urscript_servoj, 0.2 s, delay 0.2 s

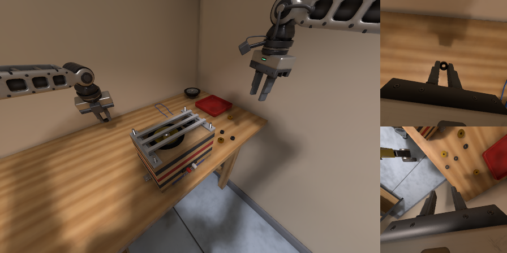R joints 121 35 -113 74 -65 93 111, 519 -228 1114, 0 0 -100, 97 23 0, 37. L joints 106 47 -118 71 95 -70 54, 576 373 969, 20 12 -97, 51 -86 0, 19. Torso joints 421. Base. Head 0 40. Camera 125 0 1304, 77 0 -64, 0 -100 0
servoj([2.1100, 0.6086, -1.9734, 1.2896, -1.1301, 1.6209, 1.9446]) # right
rq_move(170) # right
servoj([1.8466, 0.8123, -2.0626, 1.2324, 1.6593, -1.2238, 0.9362]) # left
rq_move(211) # left
set_torso([0.421])
set_base([0.000, 0.000, 0.0000])
set_head([-0.0017, 0.6996])

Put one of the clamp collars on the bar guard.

servoj([2.1115, 0.6086, -1.9729, 1.2884, -1.1297, 1.6224, 1.9438]) # right
servoj([2.0490, 0.8780, -2.0549, 1.6583, 1.6543, -1.3553, 1.1755]) # left
rq_move(255) # left
set_base([0.000, 0.000, 0.0004])
